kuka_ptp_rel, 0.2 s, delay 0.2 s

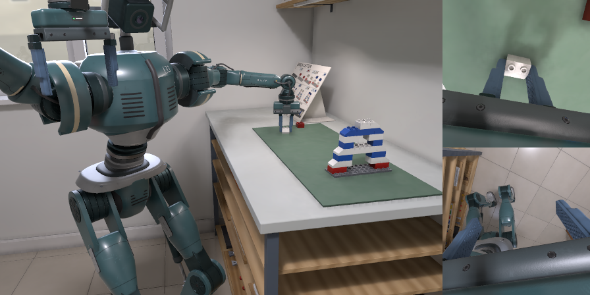R joints -7 129 42 111 -42 100 -137, 315 -273 1194, 0 0 -100, 0 -100 0, 110. L joints 99 125 -103 81 -94 84 83, 93 710 862, 0 -1 -100, 81 59 -1, 31. Torso joints 358. Base. Camera 921 -542 1266, -67 68 -31, 72 69 -4

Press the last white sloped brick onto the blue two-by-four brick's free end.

L: PTP_REL {A1 -0.81, A2 -0.09, A3 1.63, A4 1.87, A5 0.15, A6 1.13, A7 0.78}
L: GRIP(0.3)
